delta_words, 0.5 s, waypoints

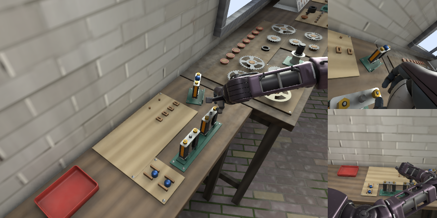R 193 566 585, 0 100 6, -4 -6 100, 11, tips 14 23 91, 14 55 91, 6 37 62, -8 34 55, -18 33 48. Base. Camera 1536, 0 70 71, 100 -1 0

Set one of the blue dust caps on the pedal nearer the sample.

R up 14 open 43t500470513i498531513m500500500r500500500l501500501
